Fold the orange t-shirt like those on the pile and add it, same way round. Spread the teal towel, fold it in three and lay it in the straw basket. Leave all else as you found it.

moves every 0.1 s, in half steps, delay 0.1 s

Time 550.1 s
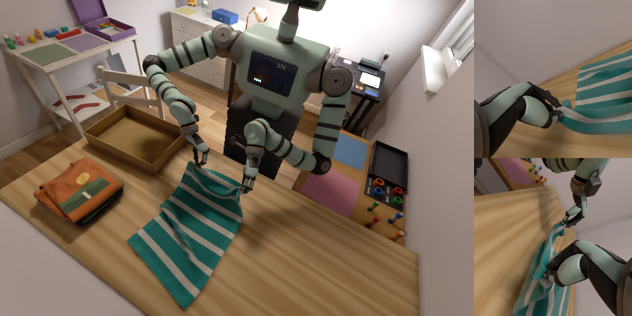C548 R485664387488596477580496440001t513535604i515549605m503547604e430619470 L529664364487597477490522597000t516464603i522452605m504455604e601655391

R522536538511498494500 L521536540509504493500e521514517
R522536538511498494500 L521536540511504494500
R522538538511498494500 L522538538509504493500
R522538538512498496500 L522538538509504493500
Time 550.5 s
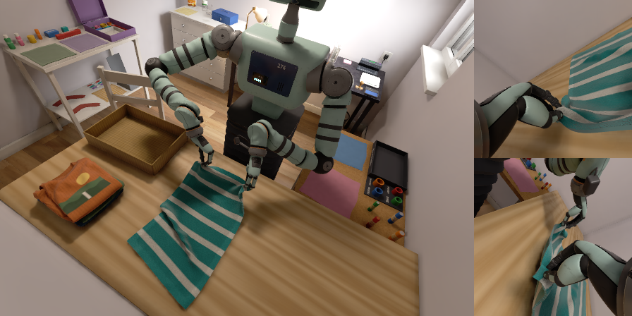C548 R489672395492598483580497441001t513535604i515549605m503547604e431622472 L533672371491598484494516599000t516464603i522452605m504455604e605657395

R522538538512498496500 L521538540511506494500
R521538537511498494500 L521538537511506494500
R520538535511496494500 L520540535511504494500e520504510
R518540536511496494500 L520540535511504494500e519502508
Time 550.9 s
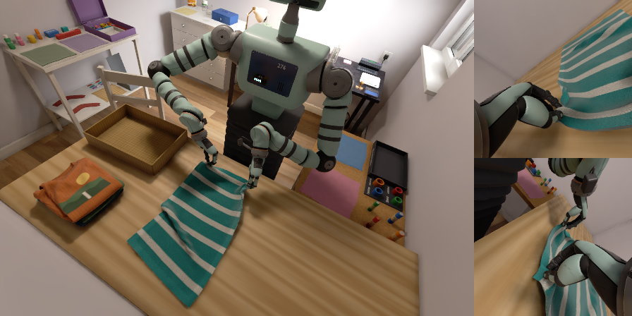C548 R494681403496600492581499442001t513535604i515549605m503547604e432626475 L537681380495599491498509600000t516464603i522452605m504455604e610660399

R517536532509498495500 L519536531511504494500e518502506
R516530528508498497500 L516532528509504495500e515502506
R512522521506498498500 L512524521508502497500e509502505
R508514514506498498500 L508514514505502496500
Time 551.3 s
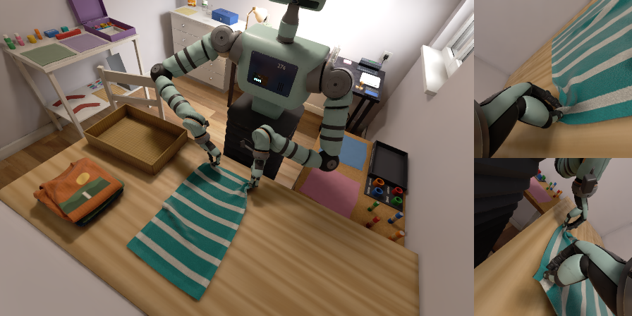C548 R497690410499600499583500444001t513535604i515549605m503547604e434631478 L541690387499600499501501600000t516464603i522452605m504455604e615660401

R506506508 L506506508
R502500503500500500500 L502500503
R501498502
hold
hold
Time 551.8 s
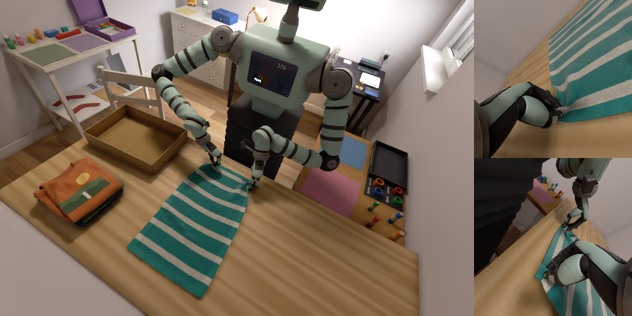C548 R498691411500600500583500444001t513535604i515549605m503547604e434631478 L542691388500600500502500600000t516464603i522452605m504455604e615661402

hold
hold
R502498499
L500498500
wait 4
R501498502 L504498502500494500500
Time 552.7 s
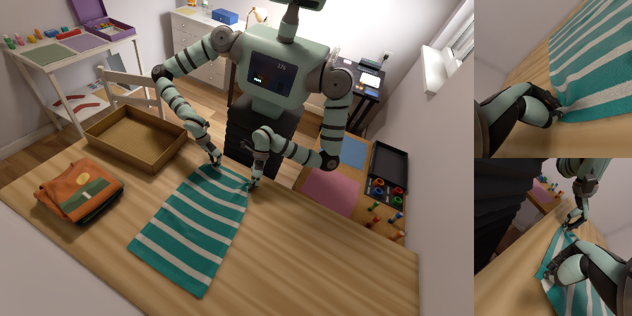C548 R498691411500600500583500444001t513535604i515549605m503547604e434631478 L541691388500600500502500600000t516464603i522452605m504455604e615660401

R501500502 L504500502500488500500
R501502502500498500500 L502502503500482500500
R501502504 L502502503500476500500e480528559
R500502503500498500500 L502502503500474500500e476528570
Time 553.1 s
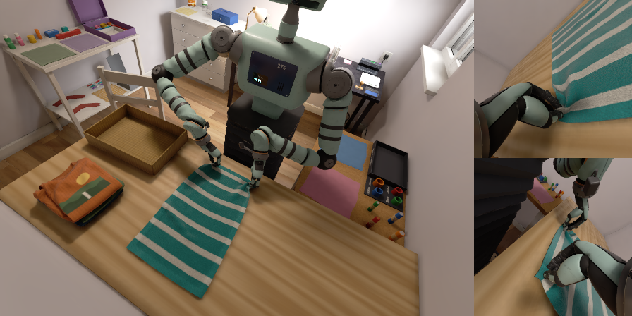C548 R498692411500600500583500445001t513535604i515549605m503547604e434632478 L542692388500600500491500600000t516464603i522452605m504455604e612665410

R500502503 L502502503498474501500e475522565
R500502503500498500500 L503502500498476501500
R501502502500496500500 L503502500499476498500
R501500502t502518492i502485494m501497499 L503500500499482498500t500484493i496512495m500504498e478510537
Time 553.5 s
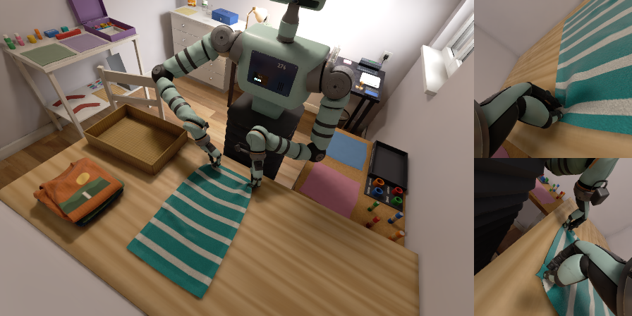C548 R498692411500600500584500446001t513535604i515549605m503547603e434632478 L542692388500600500474500597000t515464603i522452605m504455604e608668420

R500500503t501504498i502494498m500501501 L504498499500492500500t498498499i496505499m500499500
R497500502498498501500t500495501i502501500m500503502 L504498499500496500500t498507501i497499500m500495501
Rt499494501i501502500m500503501 L506498498t498508501i498498500m500495501
R498498504t499491501i501505500m500505501 L506500498t498511502i498495500m500493501
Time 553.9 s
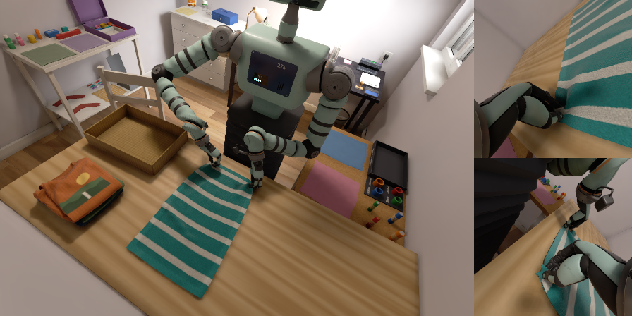C548 R497693412500600500585500447004t514532604i517549605m503549605e434631478 L543692388500600500465500594003t514467603i519451605m504452605e604669425

R496498505i501503500 L506500498498500501500i498496500
R495498504500498500500t499489500i501507500m500508500 L508498497t499511500i498492500m500491500
R495498504t499493500i500504500m500505500 L508498497500498500500t499508500i499495500m499494500
R495500504t500490499i500509500m500509500 L508498497t500511499i499491500m499491500
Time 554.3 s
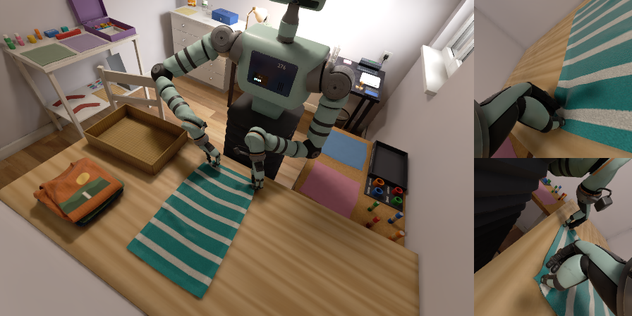C548 R496693412500600500585500448016t513525605i518553605m504554605e434631479 L543692387500600500465500594016t512475605i517447605m504446605e606669425

R496498505m500506500 L509498495i500493500
R495498506500498500500t500491499i500509500m500509500 L511500494t500509500i500491500m500491500
R494498505t500492500i500508500m500508500 L511498494500498500500t500508500i501492500m500492500
R494498505t500492500i500508500m500508500 L511498494t500508500i501492500m501492500
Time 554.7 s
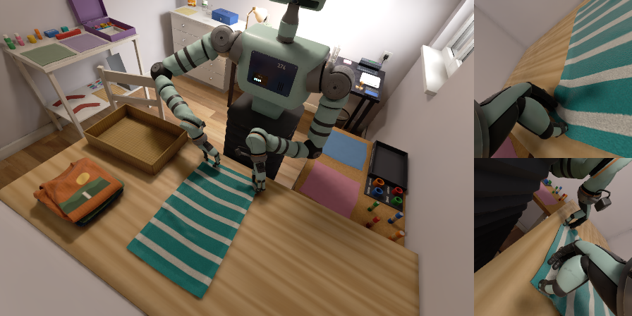C548 R495693413500600499586500449033t512516604i518562605m504562605e433630480 L545693386500600500464500593034t512485604i516438605m503439605e607669424

R494498505501498502500t501493500i500507499m500507500 L511498494t500507500i501493500m501493500
R492498506t501501501 L515498493t500501500i501497500m501496500
R491496507t500504501i500501500 L517496492500502500500t500489500i500505500m500503500
R491494507t500513500i500492501m500496500 L517494492500504500500t501479497i500513499m500509499
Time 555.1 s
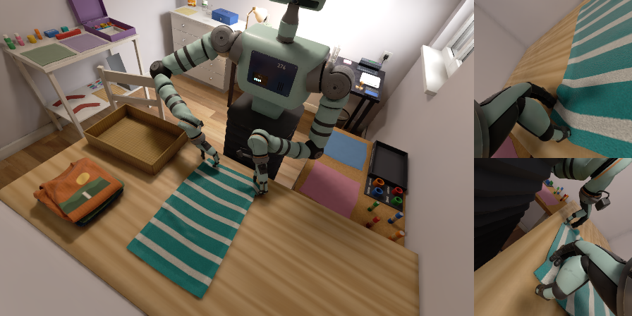C548 R492693414500600500586500450048t513510604i518571604m504571605e432628482 L548693384500600500463500593049t513491604i518430605m504430605e609669424

R491494507t500502500i500495501 L518494494t502471493i500519497m500512498
R492494506 L515494496500502500500t502479495i500514498
R496496505 L510496497t499513502i500493501m500497501e509500505
R500496503 Li500487502e505500506
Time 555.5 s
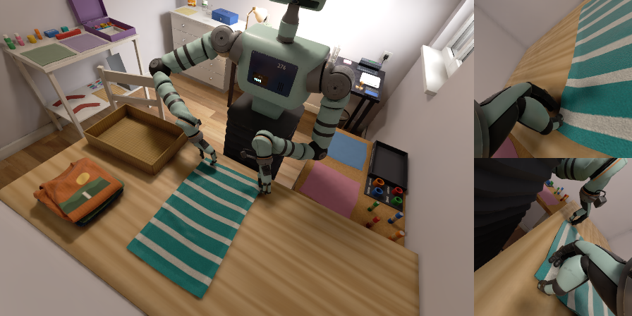C548 R490692415500600500586500450039t513515604i518565605m504567605e431627483 L550692382500600500465500594010t514466600i518447603m504441603e612669423

hold
R501498502 Lm500497501
R501498502
hold
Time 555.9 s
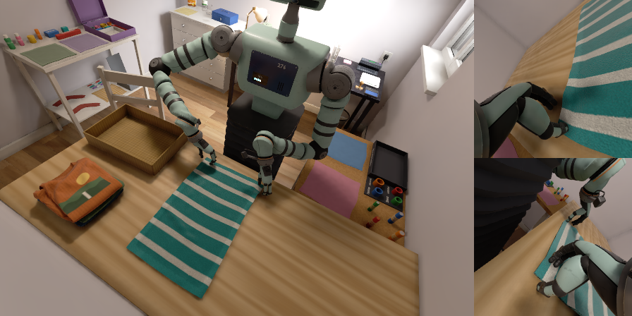C548 R490692416500600500586500450040t513513604i518566605m504566605e431627483 L551692382500600500465500594038t512486604i518435605m504435605e612669423

L503494500498502501500
R500486500500506500500 L504486499498508501500
R499476498500514500500 L505478496500514500500
R498468497500522500500 L504468492500522500500
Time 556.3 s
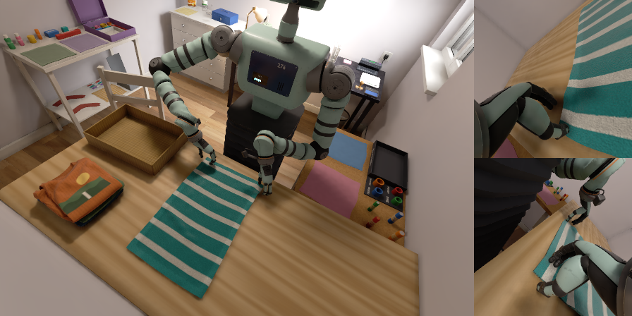C548 R489690415500600500585500447040t513513604i518566605m504566605e430626484 L551690382500600500470500595040t512487604i518435605m504434605e614668422

R495460494500530500500 L504460489500528500500
R495460494499532498500 L503462490500530500500
R496464495500530500500 L501466492500528500500
R498466494500530500500 L499466493501524502500
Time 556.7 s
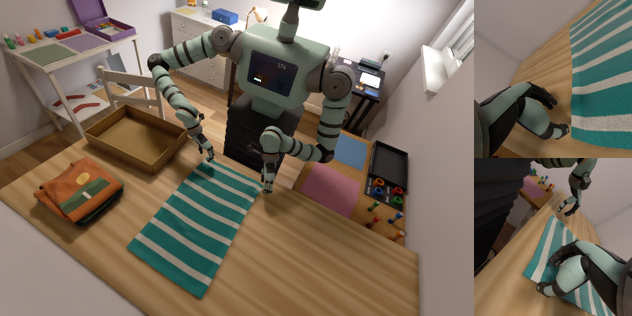C548 R488684414500600500573500432040t513513604i518566605m504566605e429624487 L551683380500600499487501599040t512487604i518435605m504434605e617666416

R498468491498532501500 L499466493501522502500e511486466
R498470494498532501500 L498468494500524500500
R498470494500532500500 L498472494500524500500
R499470493500530500500 L499472496500522500500
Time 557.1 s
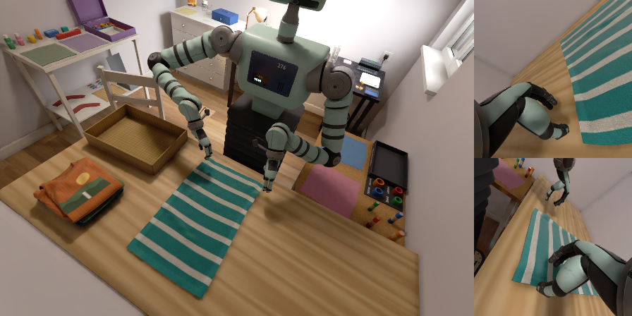C548 R487677412500600500554500416040t513513604i518566605m504566605e429624488 L551677378500600500506500600040t512487604i518435605m504434605e621663409

R499474493500530500500 L499472496500522500500
R499476493500532500500 L498476494500524500500
R501478492500532500500 L498478494500524500500
R502482493500528500500 L499482496500520500500e518474468
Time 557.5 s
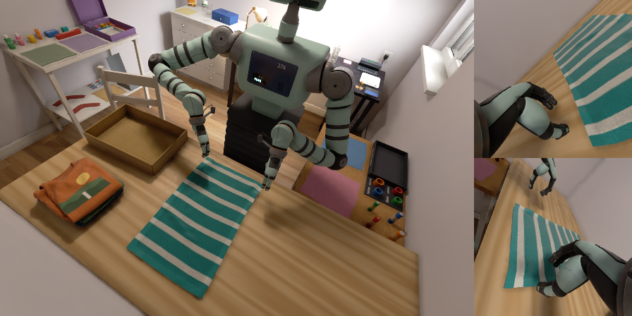C548 R486671410500600500532500405040t513513604i518566605m504566605e430625488 L550671376500600500524500597040t512487604i518435605m504434605e624659402

R502486493500522500500 L498486497500518500500
R502490496500518500500 L499490498501514502500
R502492499498512501500 L500494500501508502500
R501496502498506501500 L500494500500504500500
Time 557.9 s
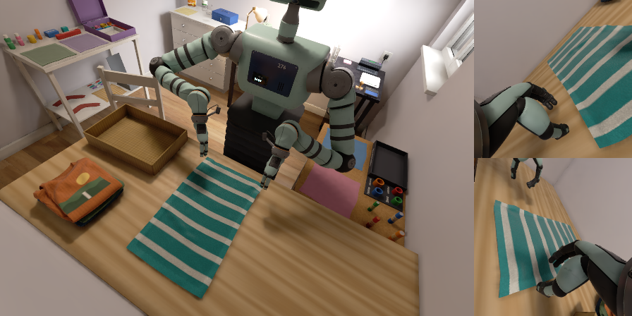C548 R487668408500600500513500401040t513513604i518566605m504566605e431628485 L549669375500600500538500592040t512487604i518435605m504434605e627654396

R501498502
hold
hold
R504506505500506500500 L499506508498504501500
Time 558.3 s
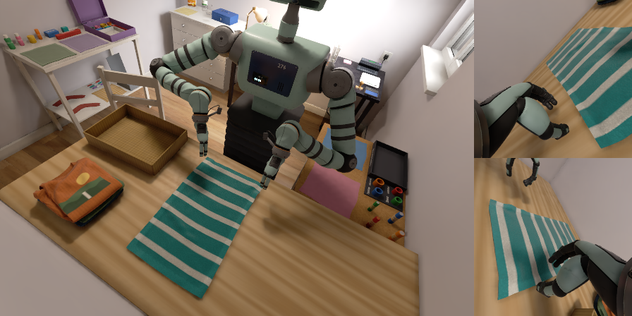C548 R486668408500600500512500401040t513513604i518566605m504566605e431628485 L549668375500600500539500592040t512487604i518435605m504434605e627653396

R508514507500512500500 L497516515498508501500m500501500
R510524510498518501500t500504500i500497500m500499500 L495524519498512501500
R511532511497524500500t500501500i500499500m500498500 L493532523498516501500t500499501
R510534510497526500500t500504500i500497500 L493536523498516501500i500501501
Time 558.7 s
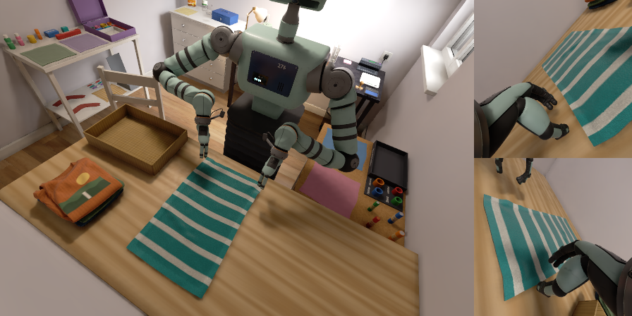C548 R488674410500600499498499400037t513515604i518564605m504566605e435635486 L548674379499600499547501588040t512487604i518435605m504435605e630653396

R507536509498526501500t500499500i499500500 L493536521498516501500i500500501
R507538509498526501500t500499500 L495538516498518501500t500499500i500501500m500501500
R505538506496526501500t500499500i500501500 L498538514498518501500
R504538505498520501500 L502538509500512503500e519488495
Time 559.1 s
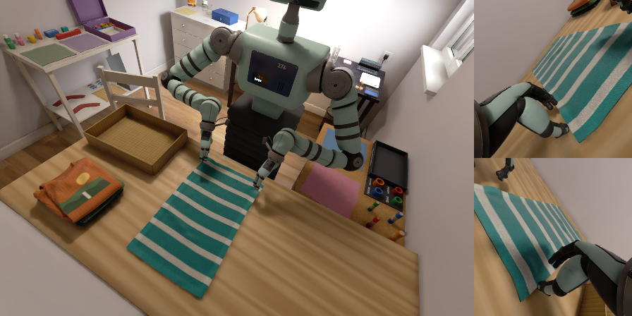C548 R489682411500600498480497402037t513514604i517564605m504565605e441643488 L546682382499600497557503582038t512486605i518435605m504435605e633652397

R504540505498512501500 L502538506500508503500e515490496
R502536503498506501500 L500534503
R502528503 L501528502500502500500
R500522503 L501522502
